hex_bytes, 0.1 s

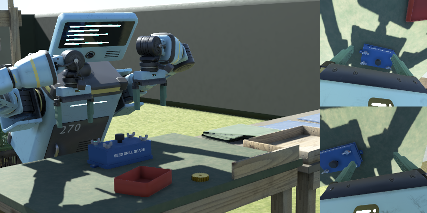R -295 310 1735, 0 100 1, -76 1 -65, 110. L -41 272 1834, 0 100 0, -75 0 -66, 110. Base. Camera 490, 0 15 99, 100 2 0

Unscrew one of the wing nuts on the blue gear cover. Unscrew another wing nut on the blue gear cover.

8087B280D7FC8038A95D17A77F38268008008C75D1800800800
